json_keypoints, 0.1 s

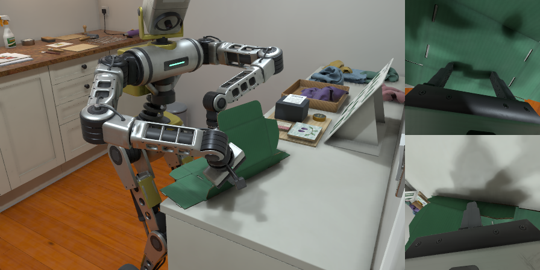R 483 -153 55, -14 59 -80, -19 -81 -56, 0. L 356 -43 16, 16 0 -99, 2 -100 0, 86. Base. Camera 976 -843 597, -60 68 -43, 75 66 1
{"right": {"points": [500.3, -223.6, 151.0, 485.3, -145.1, 60.9, 481.5, -161.3, 49.7]}, "left": {"points": [337.0, -43.0, 134.4, 357.4, -95.5, 16.0, 355.4, 10.1, 16.0]}, "base": [0.0, 0.0, 0.000]}

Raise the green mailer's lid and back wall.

{"right": {"points": [469.8, -214.8, 149.6, 455.8, -139.0, 57.0, 452.3, -155.7, 46.1]}, "left": {"points": [337.8, -42.8, 121.4, 359.0, -94.9, 3.0, 355.2, 10.4, 2.9]}}
